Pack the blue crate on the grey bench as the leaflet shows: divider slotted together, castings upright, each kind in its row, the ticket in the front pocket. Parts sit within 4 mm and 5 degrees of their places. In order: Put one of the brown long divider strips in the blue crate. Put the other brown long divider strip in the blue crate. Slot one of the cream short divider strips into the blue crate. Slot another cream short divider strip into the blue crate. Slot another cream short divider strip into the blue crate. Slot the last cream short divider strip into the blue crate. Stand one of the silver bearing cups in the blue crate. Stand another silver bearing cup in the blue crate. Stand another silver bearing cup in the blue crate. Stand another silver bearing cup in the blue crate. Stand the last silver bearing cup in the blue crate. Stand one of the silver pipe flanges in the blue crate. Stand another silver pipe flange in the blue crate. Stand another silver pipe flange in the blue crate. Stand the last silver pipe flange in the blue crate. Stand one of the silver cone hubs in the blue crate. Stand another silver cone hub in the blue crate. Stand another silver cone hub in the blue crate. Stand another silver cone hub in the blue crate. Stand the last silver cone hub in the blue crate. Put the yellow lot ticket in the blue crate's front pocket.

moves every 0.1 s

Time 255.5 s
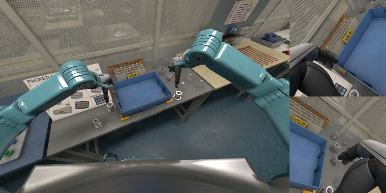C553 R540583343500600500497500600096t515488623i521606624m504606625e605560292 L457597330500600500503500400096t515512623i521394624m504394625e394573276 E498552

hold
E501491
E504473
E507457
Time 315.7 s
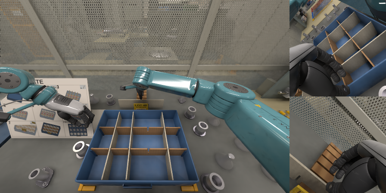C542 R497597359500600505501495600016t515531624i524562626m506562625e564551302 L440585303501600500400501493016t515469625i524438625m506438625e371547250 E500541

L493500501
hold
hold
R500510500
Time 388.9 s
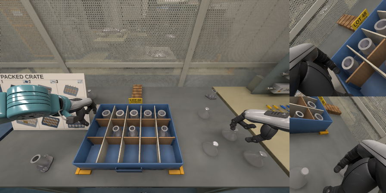C542 R594584292500600501454499589021t516522624i516571626m506544574e635539205 L442591315500600500485500401031t515485625i515422626m506457574e373541256 E500541

R532499485499498499500
R518499492 L500500501
R507500497
hold
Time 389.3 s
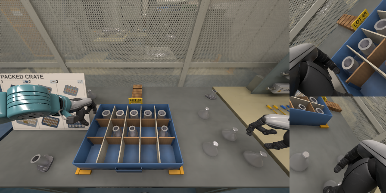C542 R603584288500600500453500588021t516522624i516571626m506544574e633538198 L442591315500600500485500401031t515485625i515422626m506457574e373541256 E500541

hold
B500500501
B501500508
B503500520
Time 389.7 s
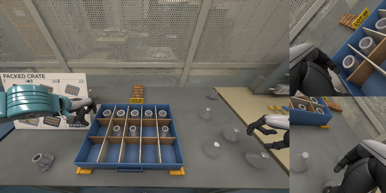C542 R603584288501600500453500588021t516522624i516571626m506544574e633538197 L442591315500600500485500401031t515485625i515422626m506457574e373541257 E500541

B504499535
B505499548
B507498558
B508498564
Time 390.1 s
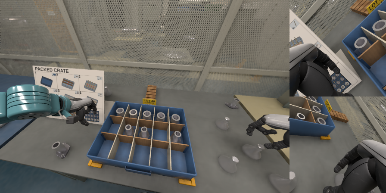C542 R603584288501600500453500588021t516522624i516571626m506544574e633538198 L442591315500600500485500401031t515485625i515422626m506457574e373541257 E500541

B508498569
B508499571
B508499569
L500500500 B507499563
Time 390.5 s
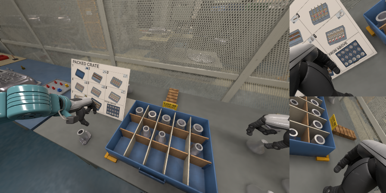C542 R603584288501600500453501588021t516522624i516571626m506544574e633538198 L442591315500600500485500401031t515485625i515422626m506457574e373541256 E500541

B506499555
B505499545
B504499533
B502499519
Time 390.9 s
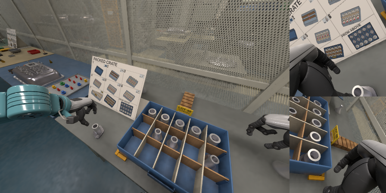C542 R603584288501600500453501588021t516522624i516571626m506544574e633538197 L442591315500600500485500401031t515485625i515422626m506457574e373541257 E500541

hold
hold
hold
hold
E499500
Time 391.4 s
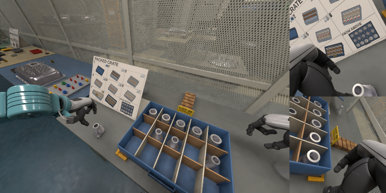C542 R603584288501600500453500588021t516522624i516571626m506544574e633538198 L442591315500600500485500401031t515485625i515422626m506457574e373541256 E500541

E486500
E461500
E437500
E430500
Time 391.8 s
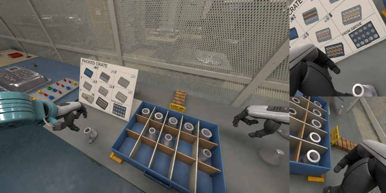C542 R597584297501600500444500583021t516522624i516571626m506544574e635538211 L434591309500600500494500400031t515485625i515422626m506457574e371541244 E495541

E447500
hold
hold
hold
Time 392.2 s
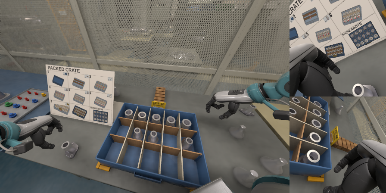C542 R579584316501600500428500569021t516522624i516571626m506544574e636538240 L418591292500600500516500401031t515485625i515422626m506457574e371541215 E482541

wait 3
Lt500499500i501502500
Lt500498500i501503500
Lt500494499i501507499m500500499
Lt500497500i500502500m499500500
Lt500496499i500505499m500500499
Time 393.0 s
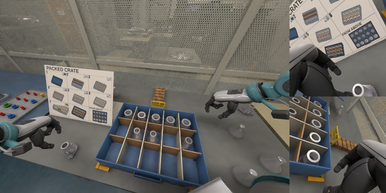C542 R579584316501600500427500569021t516522624i516571626m506544574e636538241 L418591292500600500517500401025t515481624i516427625m506457574e371541214 E482541

L500509500t499500500i500499500m500500501
L500521500
L500530500t500501500
L500533500i499499500
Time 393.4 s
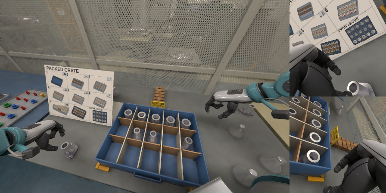C542 R579584316501600500427500569021t516522624i516571626m506544574e636538241 L418598292500600500517500401025t515481624i516426625m506457575e371544214 E482541

L500529500
L499523500
L499514500
hold
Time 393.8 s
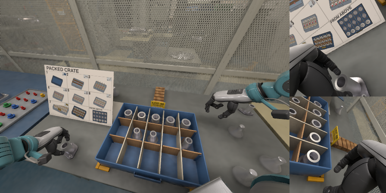C542 R579584316501600500427500569021t516522624i516571626m506544574e636538241 L417608292500600500517500401025t515481624i515426625m506457575e371548215 E482541

hold
hold
hold
Rt499497500i499504500 Lt500497500i500504500
Lt500496500i500505500
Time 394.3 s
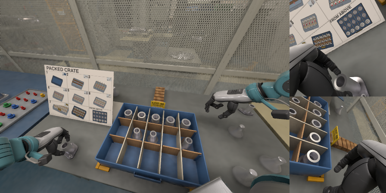C542 R579584316501600500427500569023t515521624i515573626m506544574e636538241 L417609292500600500517500401023t515480624i515427625m506457575e371548215 E482541

Lt500496500i500505500
Rt500499500 Lt500497500i500505500
Lt500497500i500505500
Lt500497500i500505500
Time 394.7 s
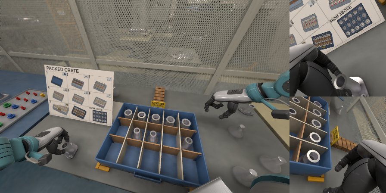C542 R579584316501600500427500569025t515519624i515575626m506544574e636538241 L417609292500600500517500401016t515476624i515433625m506457575e371548215 E482541

Lt500497500i500505500
Lt500497500i500501500
Lt500499500i500503499m500500499
Lt500495499i501507498m500500498
Lt501490498i502512497m500500497
Lt501488497i502513496m500500497
R504500502500501500500 L500496500t501487497i502513496m500500497
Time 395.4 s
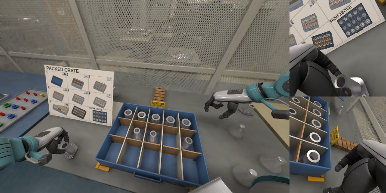C542 R579584316501600500427500569025t515519624i515575626m506544574e636538241 L417609291500600500517500401013t516474624i516437625m506457572e371548215 E482541

R517501506500503500500 L500482500m500500497
R532502512500506500500 L500466500m500500497
R545502517500509500500 L501453500m500500497
R552502520500511500500 L505449502500502500500e501479504
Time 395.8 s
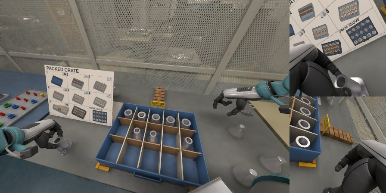C542 R594585322500600500435500576025t515519624i515575626m506544574e635538238 L418593292500600500517500401013t515474624i516437625m506456568e371544214 E482541

R556503521500512500500 L516456506499506500500t501487497m500500497
R558503522500512500500e501506503 L530468511499511500500
R559503523500512499500 L544484516500516499500m500500497
R558503523500512499500 L554495520500519499500
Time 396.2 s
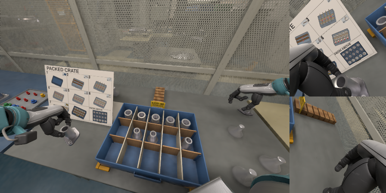C542 R616586330500600500447500585025t515519624i515575626m506544574e636540240 L429582296500600500501500400013t515474624i516437625m507456565e372537225 E482541

R558503522500512499500 L558499521500521500500
R558502523501512499500 L559499521500521500500m500499498e522495552
R559503523501512499500 L559499521500521499500e526496549
R558503523500512499500 L557500520500521499500e529498545
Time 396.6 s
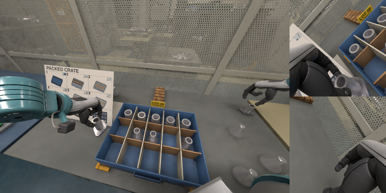C542 R641587340499600500463500593025t515519624i515575626m506544574e636540250 L455581305500600499470499405013t516474624i516437625m507456563e382535248 E482541

R558503522500512499500 L552500518501519499500e530499539
R553506521501511499500 L543502515501516499500
R539515515501509499500 L528507510500510500500
R523523510500506499500 L514509506500505500500
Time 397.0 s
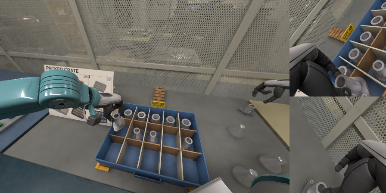C542 R663591348499600500478500598025t515519624i515575626m506544574e633542265 L473583311500600499449499414013t516474624i516437625m507455562e393536261 E482541

R510526505 L505506502
R503522502 L501502500
R501513500 L500500500501500499500
hold
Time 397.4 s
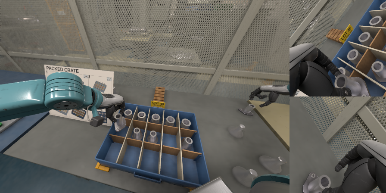C542 R666600349500600500480500598025t515519624i515575626m506544574e632543269 L475584312500600500448500415013t516474624i516437625m507455562e394537263 E482541

hold
hold
R499510500500499500500 L499511500
R499520500 L499523501500500501500
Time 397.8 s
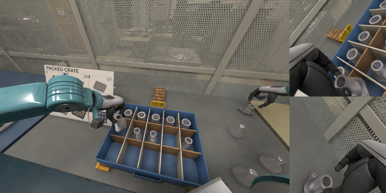C542 R666601349500600500480500598025t515519624i515575626m506544574e632543270 L475586312501600500448500415013t516474624i516437625m507455562e394538263 E482541

R499522501500499500500 L500530501
R500517501501499499500 L500531501
R500509500 L500531500
L500530499e501515500
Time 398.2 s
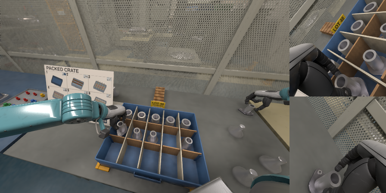C542 R665608349501600501479500598025t515519624i515575626m506544574e631544271 L475601312500600500448500415013t516474624i516437625m507455562e394546263 E482541

L500525499
L500517500
L500509500
hold
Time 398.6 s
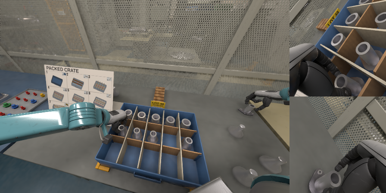C542 R665608349501600501479500598025t515519624i515575626m506544574e631544271 L475607312500600500448500415013t515474624i516437625m507455562e395550263 E482541

hold
Rt500503500i500495500 Lt501490498i501509498
Rt500506500i500493500 Lt500497499i500503499
Ri500493500 Lt500501500i500499500
Rt500505500i500493500 Lt500501500i500499500
